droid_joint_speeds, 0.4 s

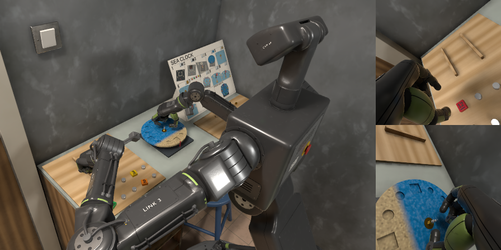R joints 25 19 -26 107 31 -79 -4, 502 -103 57, 9 -1 -100, 80 60 6, 19, tips 17 23 106, 17 70 108, 6 43 74, -10 40 66, -21 39 59. L joints 42 75 -51 126 48 -64 51, 433 296 117, 0 -1 -100, -100 6 0, 21, tips 15 -22 125, 15 -71 126, 7 -44 74, -10 -40 66, -22 -39 59. Torso joints 445. Base. Camera -164 679 864, 45 -65 -61, -77 -63 9

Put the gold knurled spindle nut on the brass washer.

[-0.11, 0.32, 0.33, 0.21, 0.33, -0.13, -0.07, 0.80, 0.000, 0.000, 0.000, 0.000, 0.000, 0.000, 0.000, 0.000, 0.000, 0.000, 0.000, 0.000, 0.000, -0.003, 0.002, 0.00, 0.00, 0.00, 0.00, 0.00, 0.00, 0.00, 0.79, 0.000, 0.000, 0.000, 0.000, 0.000, 0.000, 0.000, 0.000, 0.000, 0.000, 0.000, 0.000, 0.000, 0.000, 0.000, 0.000, 0.000, 0.000, 0.000]
